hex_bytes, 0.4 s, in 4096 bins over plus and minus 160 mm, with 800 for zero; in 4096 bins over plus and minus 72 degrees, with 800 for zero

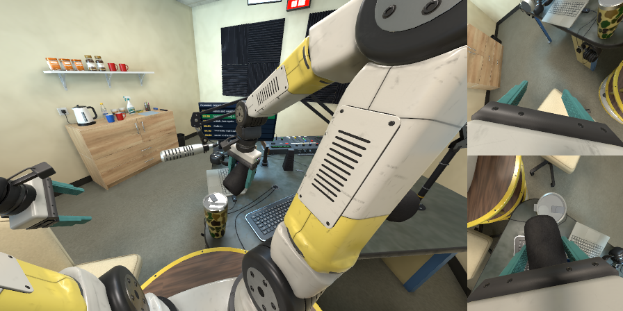R 22 357 492, -11 98 15, -73 -18 66, 76. L -453 345 339, -1 77 64, 53 55 -65, 84. Camera 660, 0 46 89, 100 0 0

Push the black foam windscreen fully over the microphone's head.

BB5A366D788183F49F5178008008008008008003CB
